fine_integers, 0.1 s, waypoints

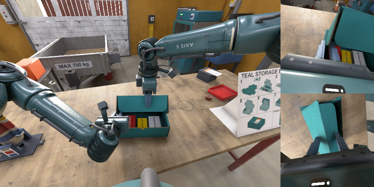R 471 0 176, -1 -1 -100, -99 -10 1, 49. L 435 128 112, 89 8 -46, 9 -100 0, 15. Base. Head 4 38. Camera 115 6 486, 79 5 -61, 7 -100 0
47128,-9,17556,23261,-20959,-3,4873,43479,12787,11192,-26361,-1202,-16121,1520,0,0,0,691,6618

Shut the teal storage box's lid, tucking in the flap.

47255,-67,17389,23273,-20938,42,4816,42176,12796,11592,-26412,-1142,-16080,1520,-16,-45,5,689,6619
